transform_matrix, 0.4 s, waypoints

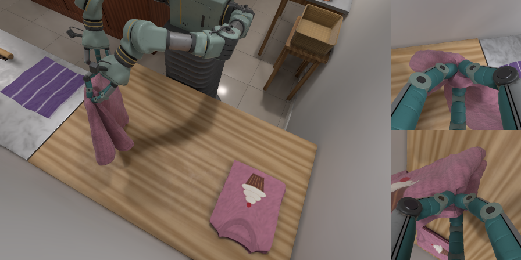R 595 -168 364, 39 8 -92, -90 24 -36, 4, tips 0 -10 146, 2 4 147, -13 9 145. L 750 -22 464, 67 -39 -63, 11 -79 61, 5, tips 0 12 146, 3 -4 147, -15 -4 145. Base. Camera 963 391 1003, -43 -15 -89, -45 89 7
right matrix: -0.189 -0.902 0.389 0.595 -0.968 0.238 0.083 -0.168 -0.167 -0.361 -0.917 0.364; gripper: 0.004; thumb: 0.000 -0.010 0.146; index: 0.002 0.004 0.147; middle: -0.013 0.009 0.145
left matrix: 0.735 0.108 0.670 0.750 0.474 -0.788 -0.393 -0.022 0.485 0.606 -0.630 0.464; gripper: 0.005; thumb: 0.000 0.012 0.146; index: 0.003 -0.004 0.147; middle: -0.015 -0.004 0.145
base: 0.000 0.000 0.000

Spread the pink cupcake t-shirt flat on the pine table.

right matrix: -0.290 -0.864 0.413 0.608 -0.944 0.329 0.026 -0.187 -0.158 -0.382 -0.911 0.363; gripper: 0.023; thumb: 0.000 0.013 0.131; index: -0.027 -0.015 0.120; middle: 0.013 -0.008 0.126
left matrix: 0.738 -0.027 0.674 0.776 0.435 -0.745 -0.505 -0.058 0.516 0.666 -0.538 0.462; gripper: 0.020; thumb: 0.000 -0.009 0.133; index: -0.027 0.015 0.120; middle: 0.012 0.007 0.127
